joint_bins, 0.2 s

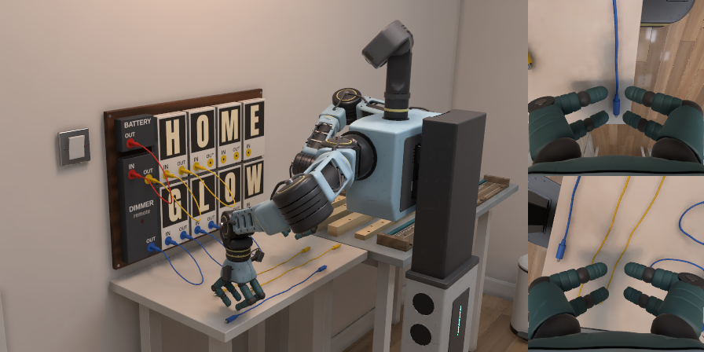R joints 101 7 -115 114 81 -58 83, 329 58 82, 11 13 -98, 89 43 16, 18, tips 19 -17 109, 19 17 109, -19 17 109, -19 -17 109. L joints 91 114 -125 135 64 -67 27, 239 395 23, 0 0 -100, -100 0 0, 18, tips 19 17 109, 19 -17 109, -19 -17 109, -19 17 109. Torso joints 703. Base. Camera -667 1423 741, 61 -75 -27, -78 -63 1

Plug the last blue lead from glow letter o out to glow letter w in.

125 117 129 131 132 120 168 41 128 128 128 128 128 128 128 128 128 128 128 128 128 127 127 128 128 129 128 41 128 128 128 128 128 128 128 128 128 128 128 128 129 128 128 128
